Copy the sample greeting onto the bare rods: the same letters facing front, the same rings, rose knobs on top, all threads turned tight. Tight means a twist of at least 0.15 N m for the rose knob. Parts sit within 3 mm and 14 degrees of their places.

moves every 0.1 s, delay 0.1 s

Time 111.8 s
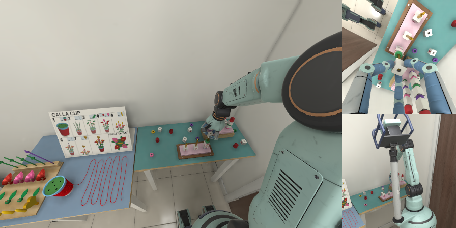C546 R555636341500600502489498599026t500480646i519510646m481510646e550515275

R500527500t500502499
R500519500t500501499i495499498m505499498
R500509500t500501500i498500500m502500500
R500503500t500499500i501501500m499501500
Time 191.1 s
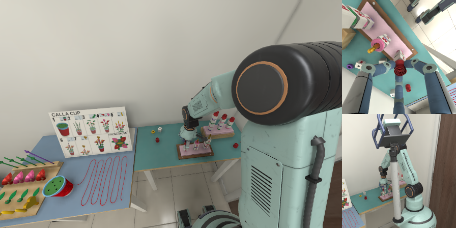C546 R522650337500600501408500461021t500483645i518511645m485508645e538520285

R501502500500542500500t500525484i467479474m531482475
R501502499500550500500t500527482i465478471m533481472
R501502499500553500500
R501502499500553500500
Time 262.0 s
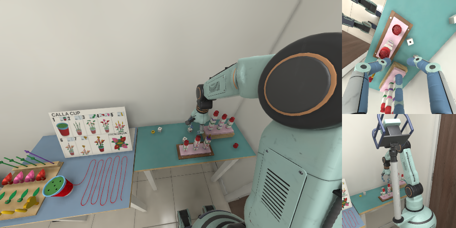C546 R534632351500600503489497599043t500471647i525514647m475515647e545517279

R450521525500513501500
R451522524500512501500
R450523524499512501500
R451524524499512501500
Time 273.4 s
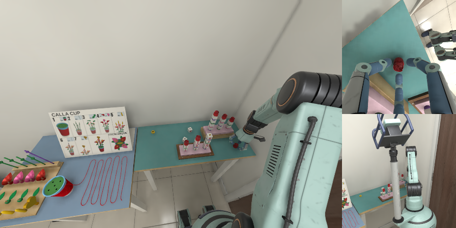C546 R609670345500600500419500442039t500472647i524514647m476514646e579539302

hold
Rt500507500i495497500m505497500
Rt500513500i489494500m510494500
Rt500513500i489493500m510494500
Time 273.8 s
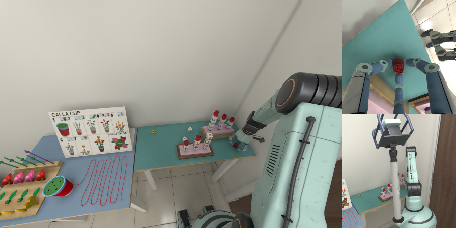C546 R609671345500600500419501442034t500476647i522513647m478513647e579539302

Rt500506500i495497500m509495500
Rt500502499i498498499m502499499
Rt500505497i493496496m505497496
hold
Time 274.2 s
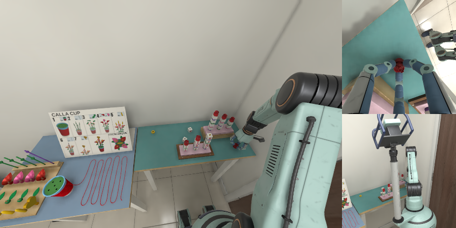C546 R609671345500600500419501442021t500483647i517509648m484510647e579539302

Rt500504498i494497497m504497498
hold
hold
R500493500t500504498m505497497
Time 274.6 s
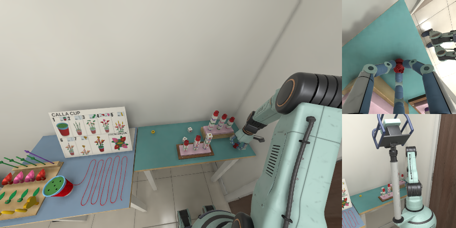C546 R609671345500600500419501442020t500483647i516509647m483510647e579539302

R498486500
R489478499501497500500
R479471498500494500500i494497497m505497498
R469465497500492500500t500505498
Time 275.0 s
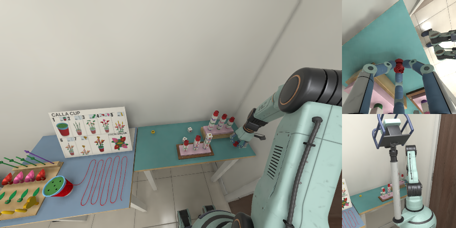C546 R606664345501600501420501440020t500483647i516509647m483509646e577535299

R462461497500489500500m506497498
R458461496500488500500i493497497
R457462496499488501500i493496497
R458463496499488501500t500505498
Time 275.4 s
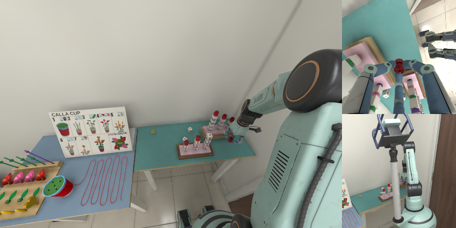C546 R589647343501600502431502428020t500484647i515509647m483510646e565524289

R457463496500488501500
R456463496500488501500
R456465496499488501500
R458467497499489500500
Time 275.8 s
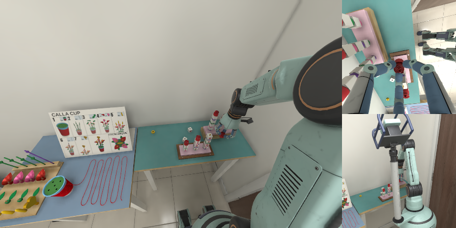C546 R570631341500600501445501416020t500484647i515509647m483510646e555515277

R463471497500490500500
R473478498500492501500
R483486499500495501500
R492494500
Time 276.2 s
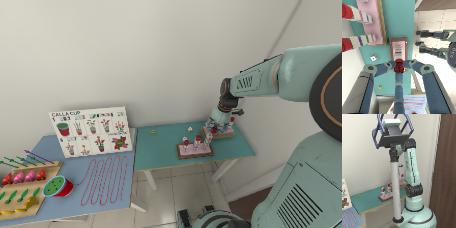C546 R556620340501600501457502410020t500484647i515509647m483510646e550511267

hold
R500500500
hold
hold
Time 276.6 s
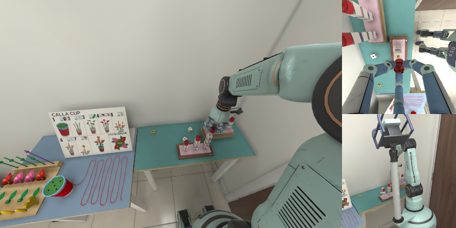C546 R555619340500600501458501409020t500484647i515509647m483510646e550511266

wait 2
R500507502
R500513503
R500516502
R500515500
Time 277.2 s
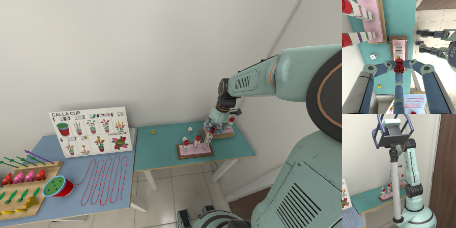C546 R555622341500600501458501409020t500484647i515509647m483510646e550512268

R500514500
R500513500
R500508500
hold
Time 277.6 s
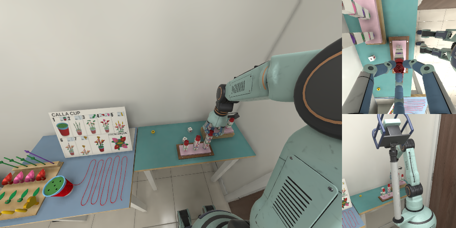C546 R555628341500600501458501409020t500484647i515509647m483510646e550513272

hold
R501502500500508500500
R501503500500518500500
R501502499500532500500
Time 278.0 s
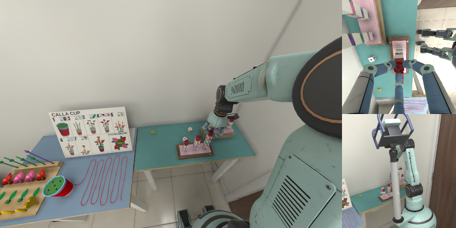C546 R555629341500600501454501411020t500484646i515509647m483510646e550513272

R501502499500544501500
R501502499499551501500i493498497m506495497
R501502499499554500500
R501502499499557500500
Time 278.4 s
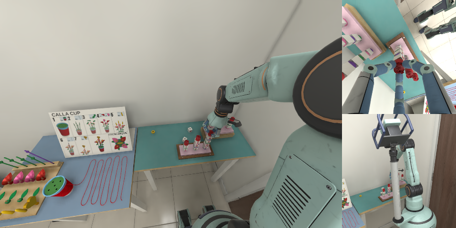C546 R555629340499600501412500452020t500484646i515509646m483510646e550513272

R501502499500557500500
R501502499500556500500
R500502499499556500500
R500502499499556500500
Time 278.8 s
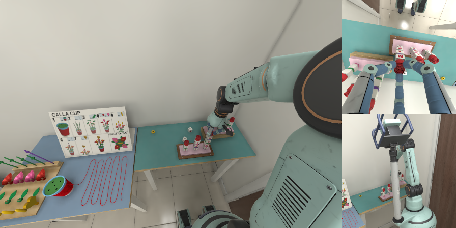C546 R555629340500600501403499524020t500485646i515509646m483511646e550513272

R500502499499557500500
R500502499500556500500
R500502500500556500500
R500502500499557500500
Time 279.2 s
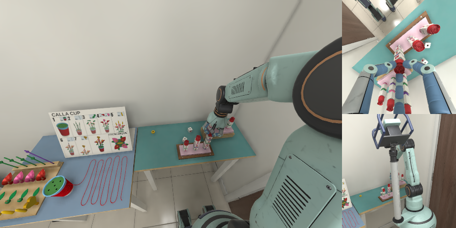C546 R555629340500600501462499592020t500485646i515509646m484511646e550513271

R500502500499557500500
R501502500500556500500
R501502500500556500500
R500502500500556500500i492499497m505493497
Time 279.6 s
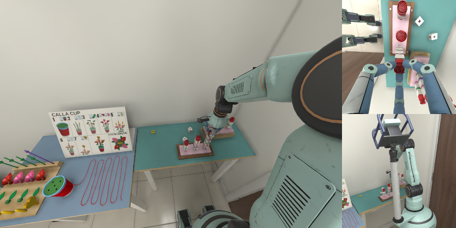C546 R554629340500600501534500594020t500484646i516509646m484511646e550513272

R500502500499557500500
R501501500499556500500
R501502500500556500500
R501502500500556500500
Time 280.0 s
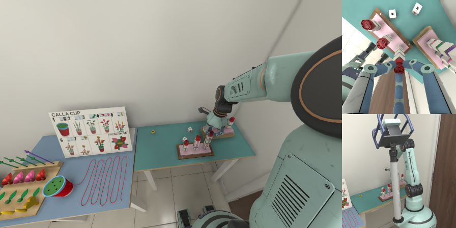C546 R554629340499600501596500528020t500484646i515509646m484510646e550513272

R501501500499556500500
R501501500499556500500
R501502500500556499500
R501501500500554499500
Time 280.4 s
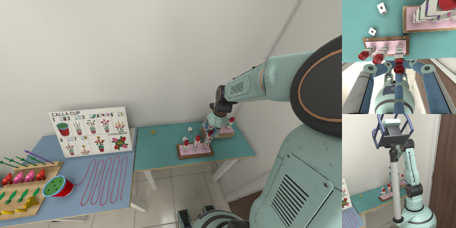C546 R554629341499600501585501447020t500484646i515509646m483509646e550513272

R501501500500550500500
R501502500500538500500
R501501499500525500500
R500501500500513500500i494498498m506495498
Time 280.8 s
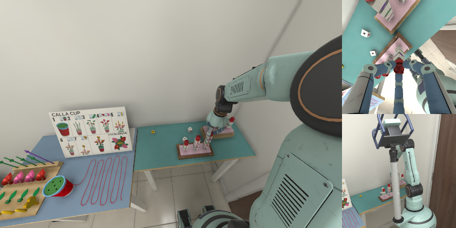C546 R555629341500600501530501405020t500484646i515510646m483509646e550513273

hold
hold
R500501498499492500500t500504499i496498499m505497498
R499502497499483500500t500501499i498499499m502499499
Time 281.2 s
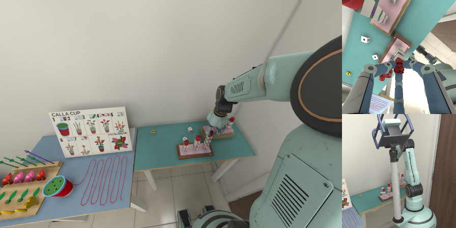C546 R555629341500600501520501402020t500484646i515510646m483509646e550513272

R499502498500471500500t500499500i501501500m499501500
R499502498500459500500t500497500i503502500m497502500
R500502498500452500500t500496500i504503500m495503500
R500501499500448500500t500492499i507503500m495504500
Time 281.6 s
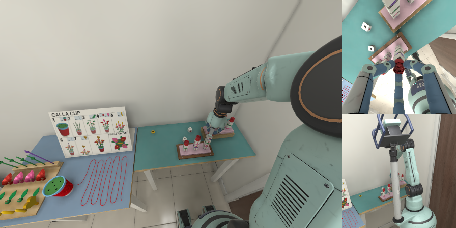C546 R554629340500600500557501418024t500481647i516511646m482510646e550513272

R501500499500447500500t500492499i506502500m497502500
R501500500500447500500t500495500i503500500
R501501500500446500500t500499500
R501501500500447500500t500501500
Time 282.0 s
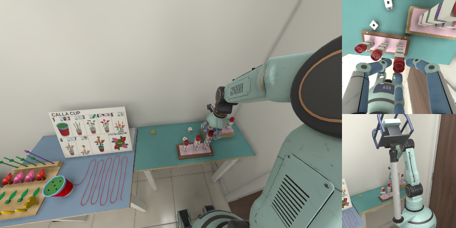C546 R555630340500600500599500483037t500473646i523513646m478512646e550513272

R501501500500447500500
R500500500500447500500t500501500
R500501500499447500500
R501501500499447500500
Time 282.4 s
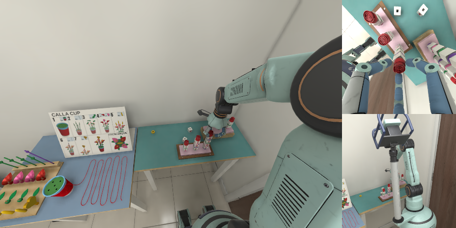C546 R555630340500600501581499559036t500474646i522513646m478512646e550513272

R501501501500447501500
R500500501500447501500
R500501501500447500500
R500501501500447500500
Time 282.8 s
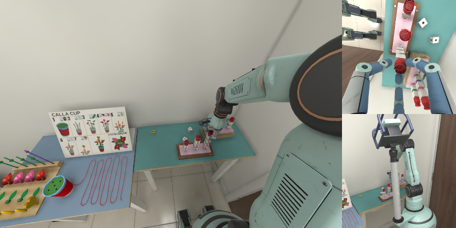C546 R555630340500600500514500599036t500474646i522513646m478512646e550514273

R500501500500447500500
R500501500500448500500
R500501501500447500500
R500500501500446500500
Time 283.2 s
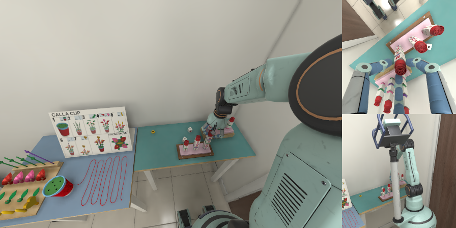C546 R555631340500600501439500580036t500474646i522513646m478512646e550514273

R500500500499447500500
R499501500499447500500
R499501501500446500500
R499501500500446500500
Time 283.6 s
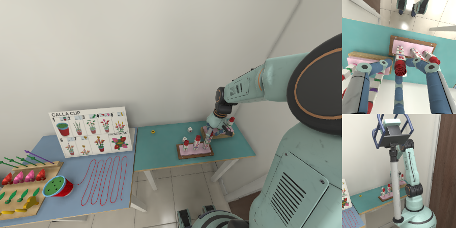C546 R555631340500600500401500512036t500474646i522513646m478512646e550514274

R499501499500447500500
R499501500500448501500
R500501500500450501500
R500501500500454500500
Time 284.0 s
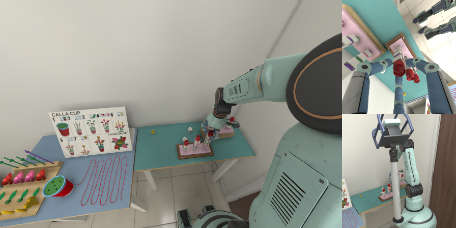C546 R555631341500600500422500437036t500474646i522513646m478512646e550514274

R500500500500466500500t500503499i495497498m505498498
R500500500500477500500t500504500i496498500m504498500
R500500499500489500500t500511501i491495501m509495501
Rt500510501i492495501m508496501
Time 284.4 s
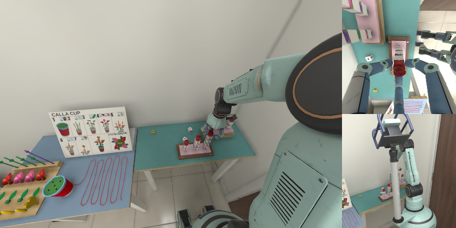C546 R555631341500600500465500406030t500476646i519511646m480511645e550514274

R500500500t500501500i500500499m500500499
Rt500501497i497498496m504498496
Rt500505495i492496494m508495494
R500500500500501500500t500507496i491495495m509494495
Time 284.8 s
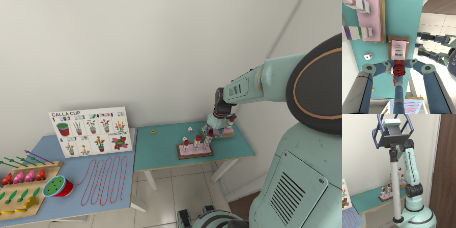C546 R555631340500600500468500405025t500480647i517510646m482510646e550514274

R500499500500507500500t500506497
R500499500500516500500
R500499500500529500500
R500499501500541500500
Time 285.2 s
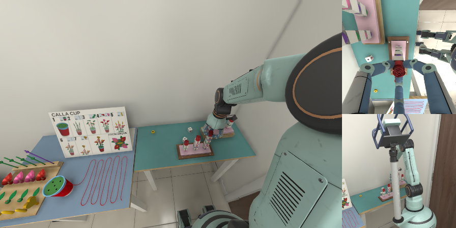C546 R555632340500600500461500408023t500480646i516509645m483510645e550514274

R501499501500548499500i492497497
R501499500500552499500
R501499500500553500500
R501499500500553500500
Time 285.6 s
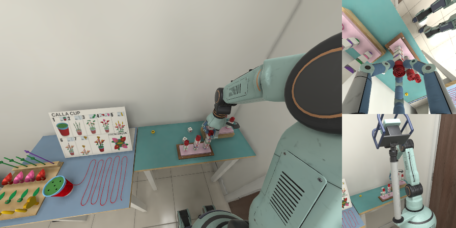C546 R555632341500600500409500458023t500480645i516509645m483510645e550514274

R501499499500552500500
R501499499500552499500
R501499499500553499500m508494496
R501499500501554500500i492496496
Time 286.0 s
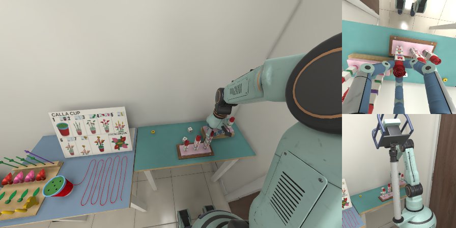C546 R555632340500600500406500534023t500481645i516510646m483510645e550514274

R501499499501554500500
R501500499500554500500
R500500499500553500500
R500499500500553500500
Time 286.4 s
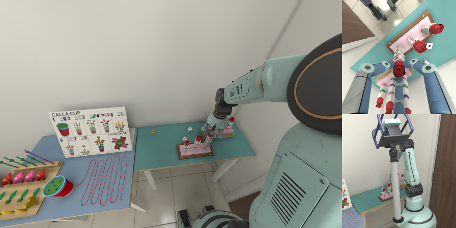C546 R555632340500600500460500592023t500481645i517509645m483510645e550514274

R500499499500554500500
R501500499500554500500
R500500499500553500500
R500499500500552499500
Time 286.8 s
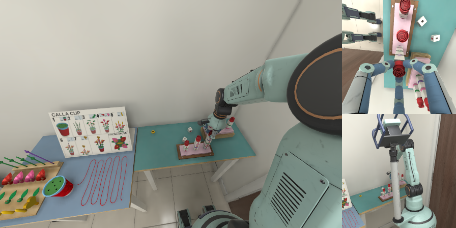C546 R555632340500600500539500592023t500480645i517509645m484510645e550514274

R500499500500552499500
R499500500500554500500i492498497m507493496
R499500499500554500500
R499499499500553500500
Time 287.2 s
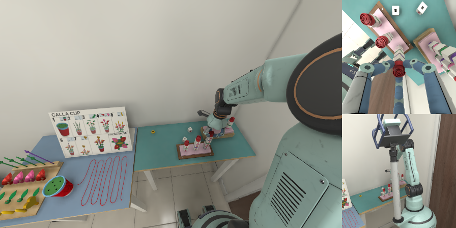C546 R555632340500600500589500546023t500480645i517509645m483510645e550514274

R499499500500553500500
R499500500500553500500
R499500500500553499500
R499500500500552499500
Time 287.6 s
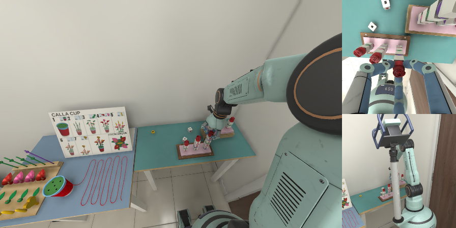C546 R555632340500600500591500459023t500480645i516509645m483509646e550514274

R499499501500550500500
R500499501500546500500
R500500500500534500500
R500500500500522500500
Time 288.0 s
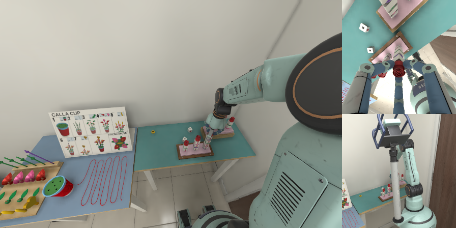C546 R555632340500600500539500408023t500480645i516509645m483509646e550514274

R500499500500511500500
hold
hold
hold
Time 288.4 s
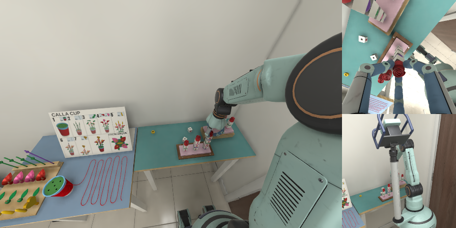C546 R555632340500600500520500402023t500480645i516509645m483509646e550514274

hold
hold
R500498499
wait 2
R500499500i493497497m509495496
hold
R500499500500497499500t500503499i497498499m504497498
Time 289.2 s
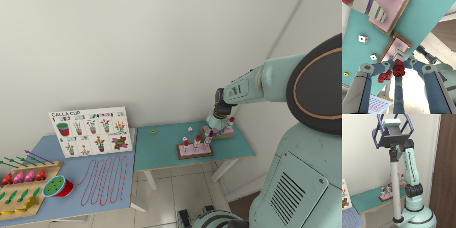C546 R555632340500600500520500402023t500480645i516509645m483509646e550514274

R499499500500489499500t500499500i499500500m500499500
R499499500501477500500t500498500i502501500m498501500
R500499500500465500500t500497500i502501500m498502500
R500499500500456500500
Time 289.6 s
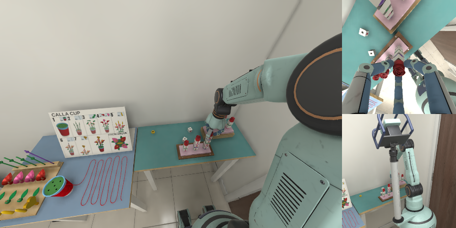C546 R554632340501600501537501407026t500478646i518511646m482509646e550514273

R500500500500450500500
R500500499500448500500t500501500m499500500
R501500499499447500500t500501500
R501500499499447500500i500500499
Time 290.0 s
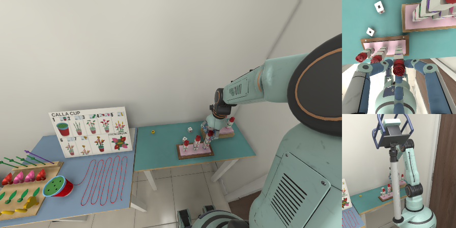C546 R554631340501600501593500464029t500477646i519511646m480511646e550514273

R500500500500448500500
R500500500500447500500
R501500500500446500500
R501500500499446500500
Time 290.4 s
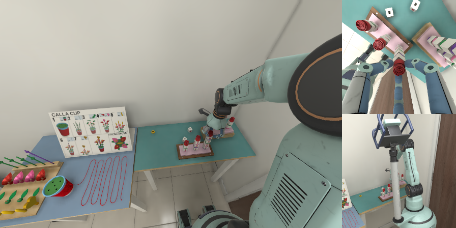C546 R555631340501600501591499541030t500477646i519512645m480510646e550514273

R501500500499447500500
R500500500500448500500
R500500500500446500500i499498500
R500500500499447500500
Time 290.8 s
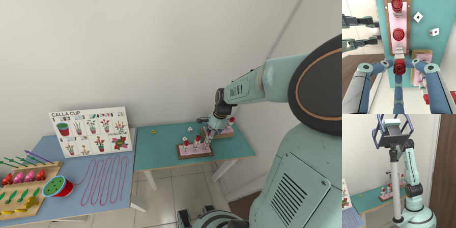C546 R555631340501600501534499594030t500477646i519512645m480510646e550514273

R501500501499447500500
R501500501500447500500
R500500500500448500500i499498499
R500500500500447500500i499497499
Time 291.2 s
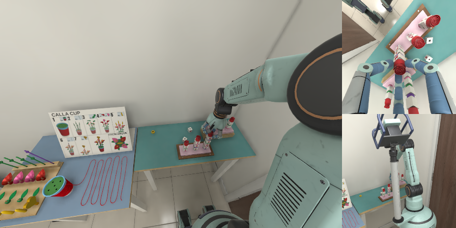C546 R555631340500600501456499590030t500477646i520512646m480510646e550514273

R500500501500447500500
R500500501500447500500
R500500500499447500500i498498499
R500500500500448500500
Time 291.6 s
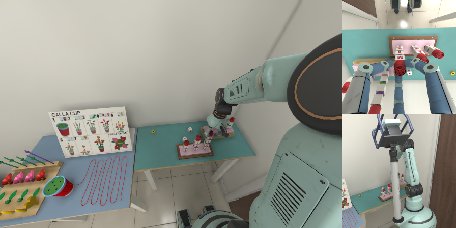C546 R555631341500600501408500540030t500477646i520511645m480510646e550514274

R499500501500447500500
R499499500500447499500
R499500500500447499500
R499500500500450500500
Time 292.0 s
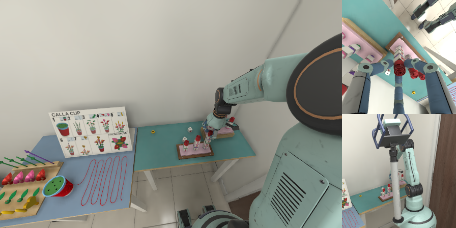C546 R555631341501600501412501453029t500477646i519510645m480510646e550514274

R500500500500452500500
R500500500500459500500t500498501i502501502m499502501
R500500500500472500500i502502502
R500500500500483500500t500510501i502502502m510496501
